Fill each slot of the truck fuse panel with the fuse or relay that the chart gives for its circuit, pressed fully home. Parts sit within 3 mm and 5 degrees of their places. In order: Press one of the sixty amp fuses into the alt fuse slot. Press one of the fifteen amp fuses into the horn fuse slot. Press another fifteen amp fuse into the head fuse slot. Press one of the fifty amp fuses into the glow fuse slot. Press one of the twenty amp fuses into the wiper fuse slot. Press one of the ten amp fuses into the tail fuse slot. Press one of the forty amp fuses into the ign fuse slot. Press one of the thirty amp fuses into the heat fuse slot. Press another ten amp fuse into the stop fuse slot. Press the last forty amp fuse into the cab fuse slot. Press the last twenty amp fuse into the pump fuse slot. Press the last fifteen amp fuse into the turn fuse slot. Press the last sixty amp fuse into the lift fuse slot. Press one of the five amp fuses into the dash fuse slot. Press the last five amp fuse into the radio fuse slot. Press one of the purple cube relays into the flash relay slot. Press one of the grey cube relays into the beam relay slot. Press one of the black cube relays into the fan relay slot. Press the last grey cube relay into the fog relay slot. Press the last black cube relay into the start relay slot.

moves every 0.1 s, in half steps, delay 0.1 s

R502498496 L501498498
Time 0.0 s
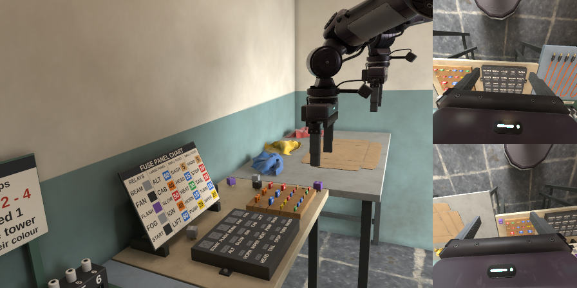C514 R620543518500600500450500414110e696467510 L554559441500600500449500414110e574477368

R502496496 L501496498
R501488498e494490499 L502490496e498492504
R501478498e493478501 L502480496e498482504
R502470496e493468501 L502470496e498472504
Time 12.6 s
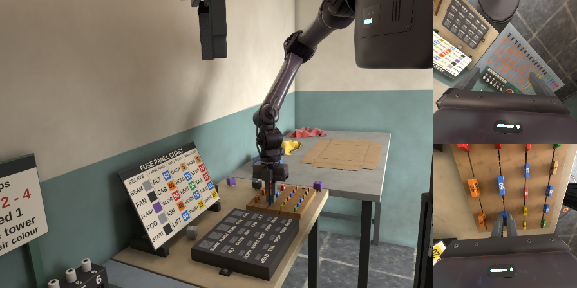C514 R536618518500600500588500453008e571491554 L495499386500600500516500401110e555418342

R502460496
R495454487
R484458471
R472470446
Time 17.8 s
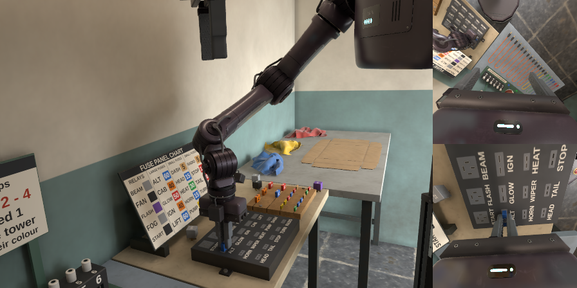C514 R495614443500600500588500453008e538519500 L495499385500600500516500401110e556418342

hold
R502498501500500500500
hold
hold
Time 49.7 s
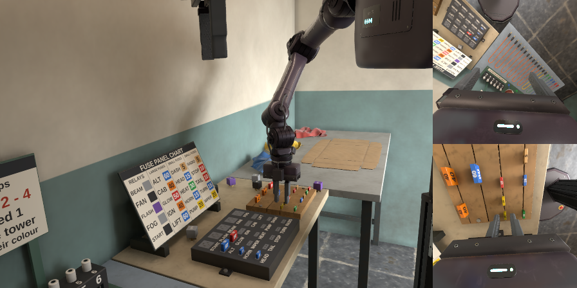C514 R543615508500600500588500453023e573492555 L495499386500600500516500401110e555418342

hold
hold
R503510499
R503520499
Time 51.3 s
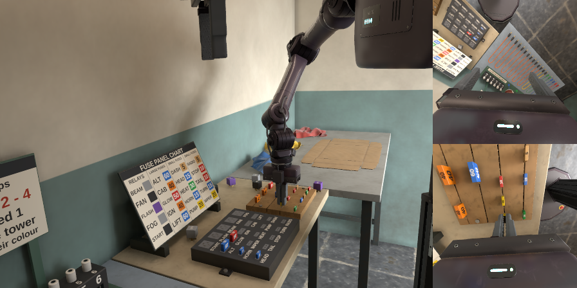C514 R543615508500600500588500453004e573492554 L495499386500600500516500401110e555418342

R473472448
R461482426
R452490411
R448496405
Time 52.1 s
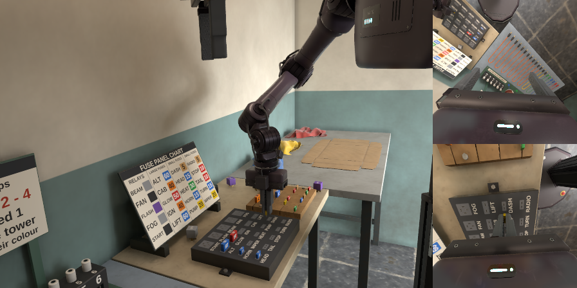C514 R525609476500600500588500453004e562513537 L495499386500600500516500401110e555418342

R457500415
R461502426
R470506440
R476508454
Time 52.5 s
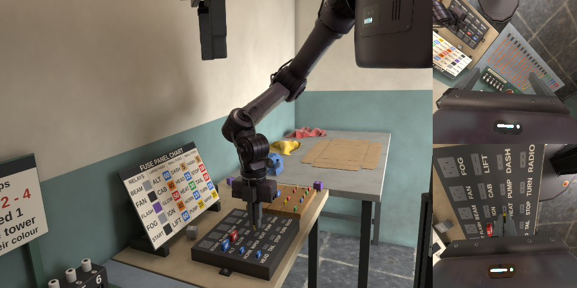C514 R515610456500600500588500453004e552521520 L495499386500600500516500401110e555417342

R485508469
R492506483
R499506493
hold
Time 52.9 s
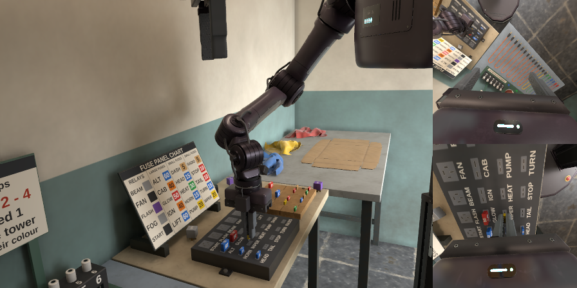C514 R511612449500600500588500453004e549523512 L495499385500600500516500401110e556417342

R502500501
hold
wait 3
R504500502
hold
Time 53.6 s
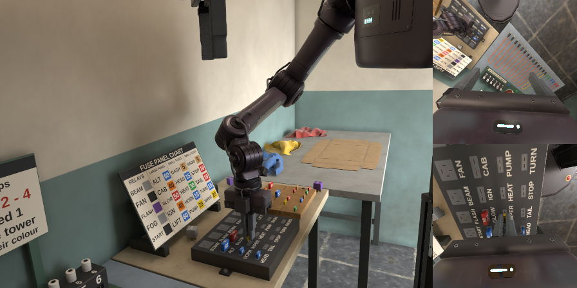C514 R511612449500600500588500453004e549523512 L495499386500600500516500401110e555417342

hold
R502498501
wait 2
R502502501
R502508501
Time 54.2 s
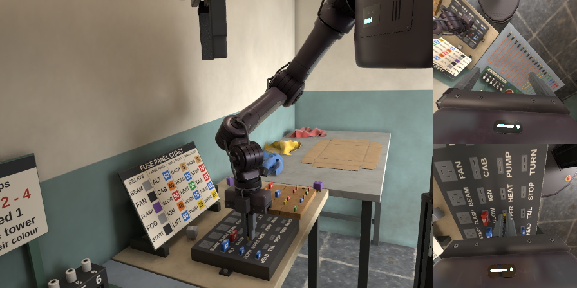C514 R511612449500600500588500453004e549523512 L495499386500600500516500401110e555417342

R503514499
R502518501
R505520502
R507520503
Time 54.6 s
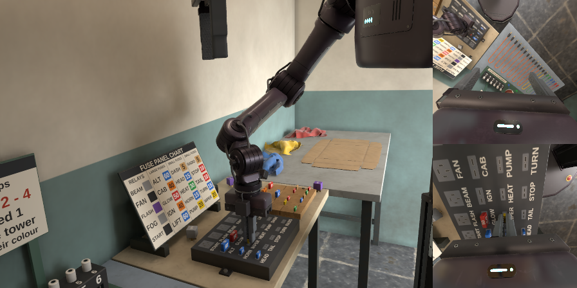C514 R511615449500600500588500453004e549523512 L495499386500600500516500401110e555417342

R505516502
R504516502
R502508501
R502500501
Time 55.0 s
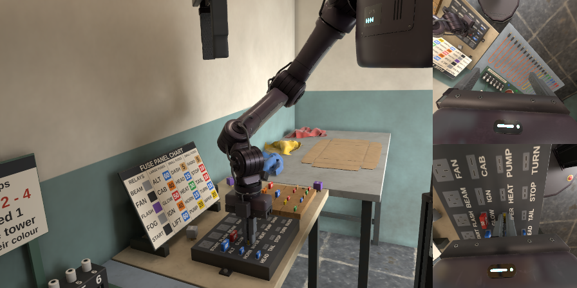C514 R511615449500600500588500453004e549523511 L495499386500600500516500401110e555418342

R502498501
hold
hold
R502498501501500503512
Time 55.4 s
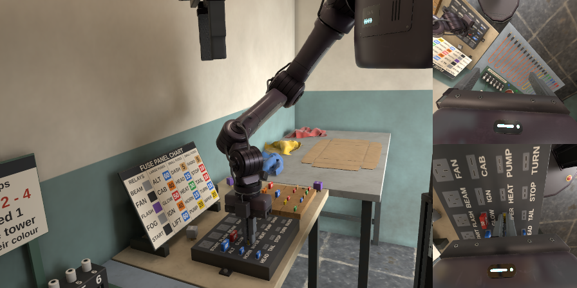C514 R511615449500600500588499453004e549523512 L494500386500600500516500401110e555418342

hold
hold
hold
hold
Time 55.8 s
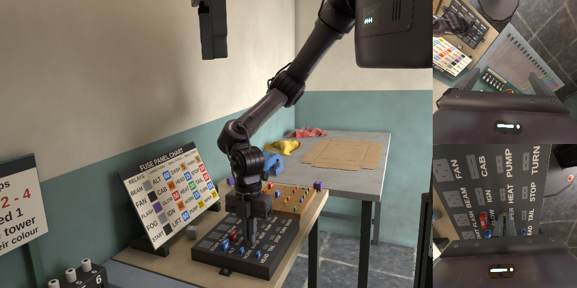C514 R511615449499600500588501453004e549523512 L495499386500600500516500401110e556417342

hold
R504496502500500500506
R510488513
R518478528
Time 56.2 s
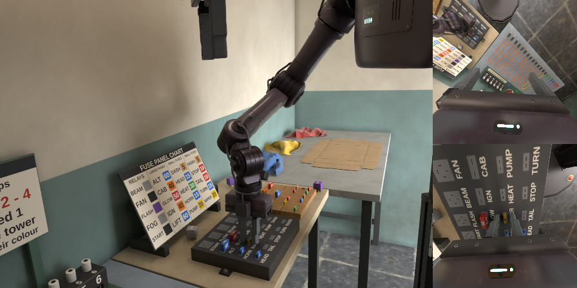C514 R511615449499600500588501453022e549523512 L495499386500600500516500401110e555417342

R531476553
R546478579
R555484597
R559490603
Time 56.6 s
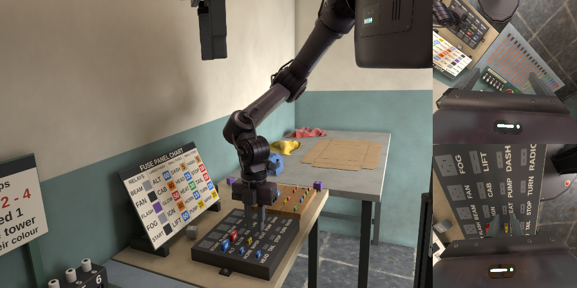C514 R517610461499600500588501453022e555520524 L495499385500600500516500401110e556417342

R563494605
R563498605
R560500606
R559500603
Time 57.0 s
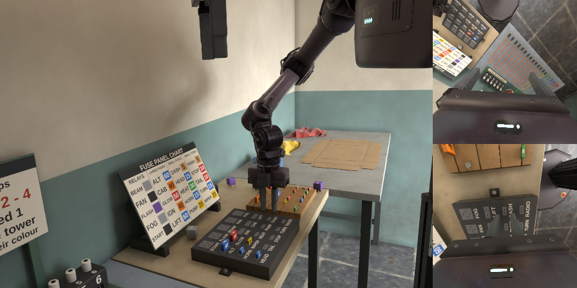C514 R530609484499600500588501453022e566507544 L495499386500600500516500401110e555418342

R560502601
R559506599
R554512590
R546516578
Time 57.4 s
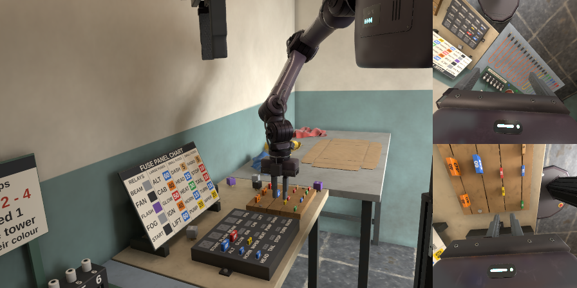C514 R542610507499600500588500453022e573489556 L495499386500600500516500401110e555418342

R538516563
R529516548
R519512530
R514508517
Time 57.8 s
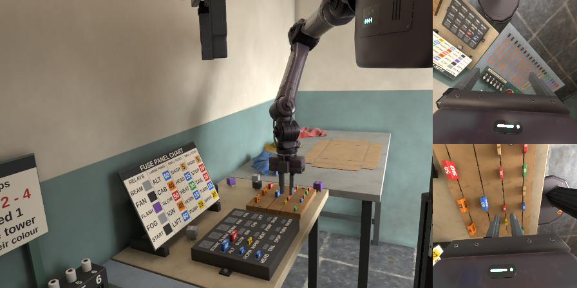C514 R550614522499600500588500453022e575481558 L495499386500600500516500401110e555418342

R506504507
R504500502
hold
hold
hold
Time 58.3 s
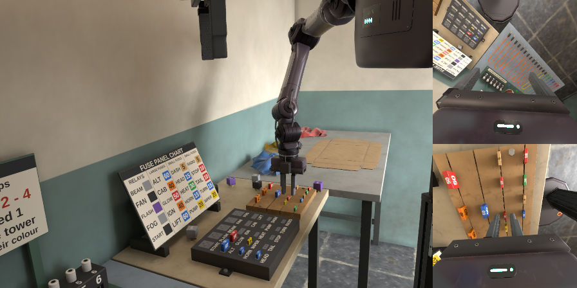C514 R552615525499600500588500453022e575481559 L495499386500600500516500401110e555418342

hold
R501498498
hold
R502498496
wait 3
R501510498
R503520499
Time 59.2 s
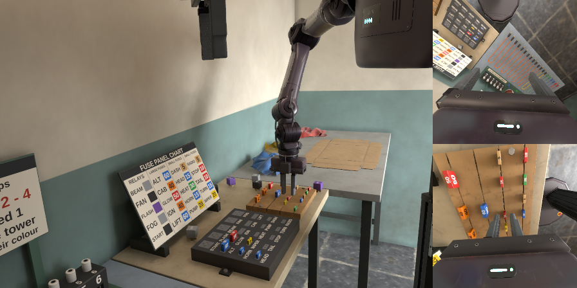C514 R552615524499600500588500453022e575481559 L495499386500600500516500401110e555418342

R503520499
R503514499500500500478
R501506498
hold
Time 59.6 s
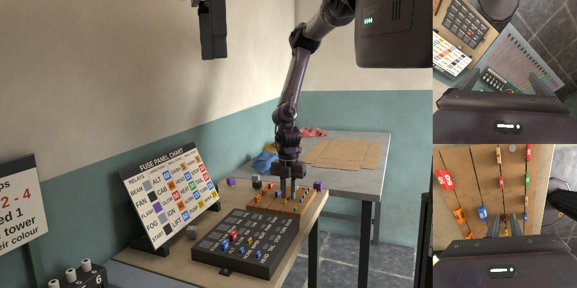C514 R552619524500600500588500453022e576485558 L495499386500600500516500401110e555418342

hold
hold
hold
R503496499
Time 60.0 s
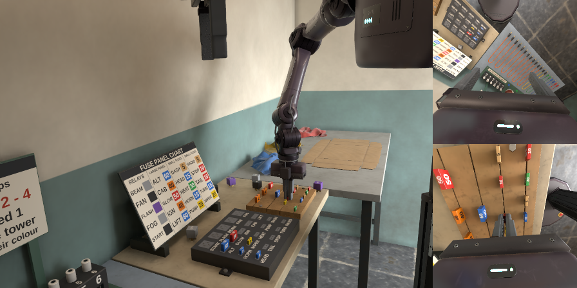C514 R552619524500600500588500453004e576485557 L495499386500600500516500401110e555418342

R503480499
R502464496
R496460485
R490466467
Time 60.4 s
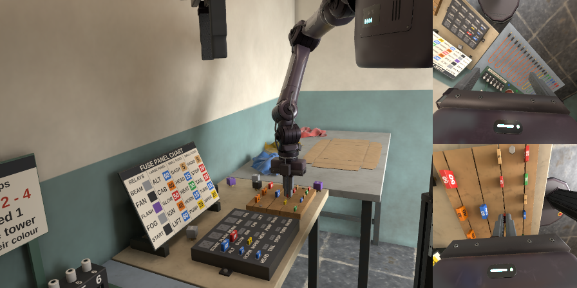C514 R552615524499600500588500453004e575481558 L495499386500600500516500401110e555418342

R479474440
R468482415
R460490397
R458496387e477586463
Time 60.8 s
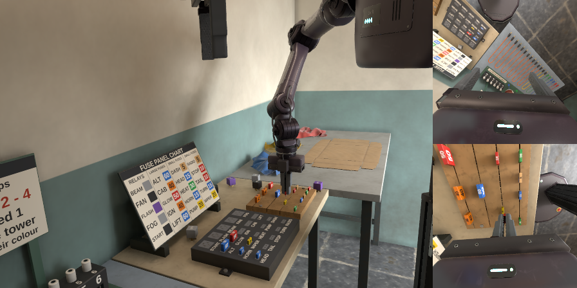C514 R547610512499600500588500453004e574484557 L495499386500600500516500401110e555418342

R457498385e467592450
R455498386
R456500386
R456500386
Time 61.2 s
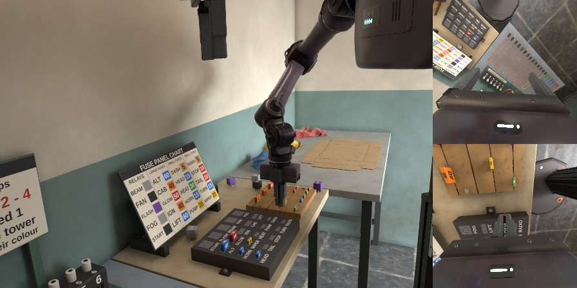C514 R537609487500600500588500453004e569504547 L495499386500600500516500401110e555418342

R458498387
R459498390
R463500400
R468502415
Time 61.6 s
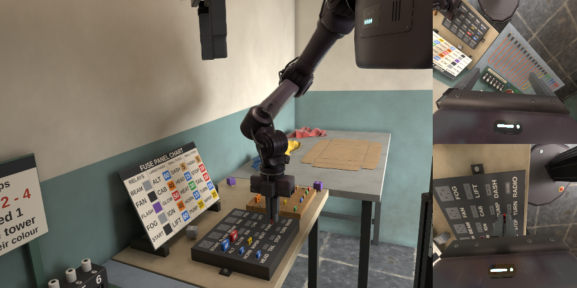C514 R528609462500600500588500453004e560520528 L495499386500600500516500401110e555418342

R475504432
R483506449
R489508466
R493508482
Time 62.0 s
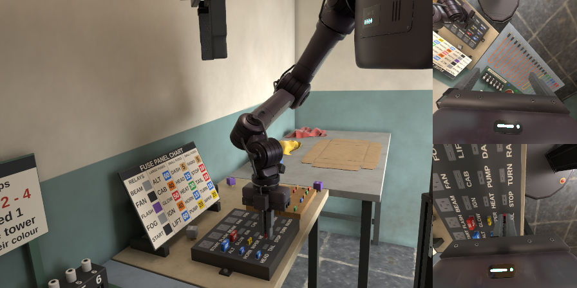C514 R522611446500600500588500453004e554525514 L495499385500600500516500401110e556418342

R497506492
R502504496
hold
hold
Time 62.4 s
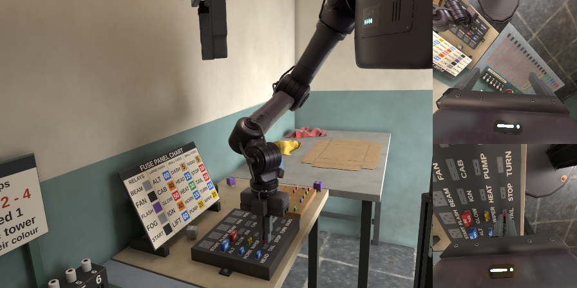C514 R520612443500600500588500453004e553526511 L495499386500600500516500401110e556418342

hold
hold
hold
R501498503
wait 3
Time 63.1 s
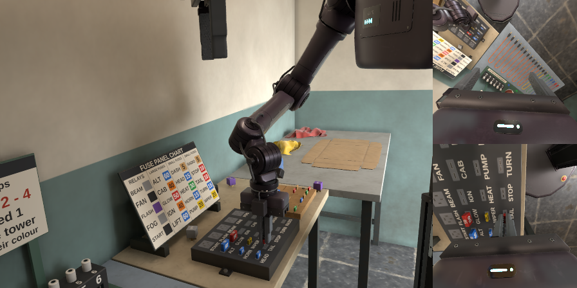C514 R520612444500600500588500453004e553526511 L495499386500600500516500401110e556418342

R504504502
R504510502
R504516502
R502518501
R505522502
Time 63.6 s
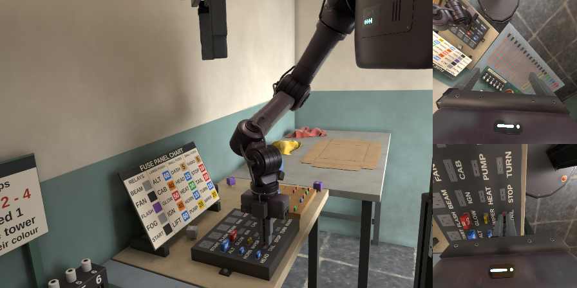C514 R521614444500600500588500453004e553526511 L495499386500600500516500401110e556418342

R506524505
R505520504
R504516502
R504508502
